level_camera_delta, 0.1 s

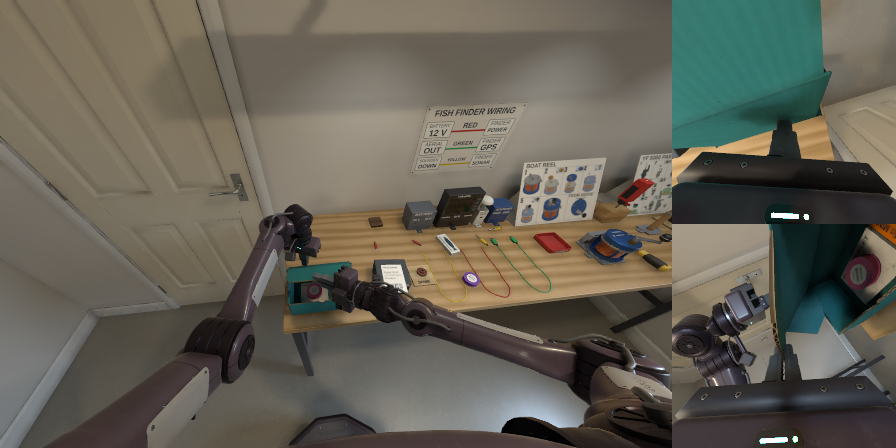R -53 563 349, -83 25 49, 5 92 -39, 2. L -108 641 464, 0 100 2, -96 -1 29, 0. Base. Camera 783, 0 70 71, 100 0 0

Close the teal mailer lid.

R500509499518500502498 L500501500 B500500500
